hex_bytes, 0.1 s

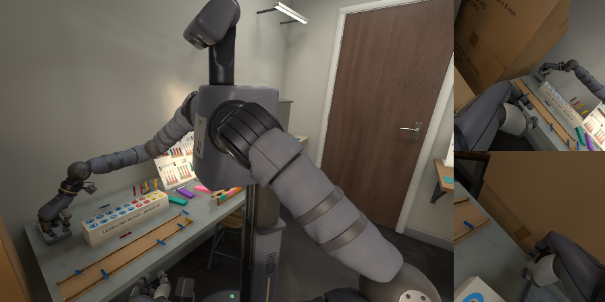R -588 513 607, -9 99 7, -51 1 -86, 6, tips 15 32 124, 15 62 126, 7 44 74, -10 40 66, -21 40 59. L -173 452 379, -18 24 95, 98 -5 20, 6, tips 15 -32 125, 15 -62 125, 7 -44 74, -10 -40 66, -21 -39 59. Base. Camera 603, 0 32 95, 100 -1 0

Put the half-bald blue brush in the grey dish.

93483D7B17EA8377C9F0B800800800800800800800800800800800800800800800800800800800800800EDE800800800800800800800800800800800800800800800800800800
